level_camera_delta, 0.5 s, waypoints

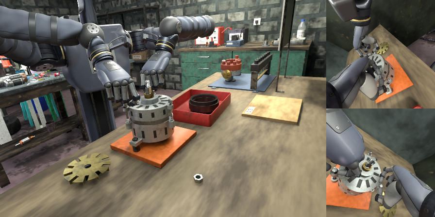R -126 202 542, 0 100 0, 65 0 -76, 6, tips 17 32 106, 23 59 108, 6 45 63, -10 43 56, -22 42 51. L -50 202 645, 0 100 1, 58 -1 82, 6, tips 18 -32 106, 18 -61 108, 7 -45 63, -10 -43 56, -22 -42 51. Camera 345, -3 37 93, 100 9 0

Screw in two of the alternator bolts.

R501500499500411499499t500500500i496502500m500499510r500497507l500498507 L501500501500411500499t499499500i500500500m500501510r500502508l501503506
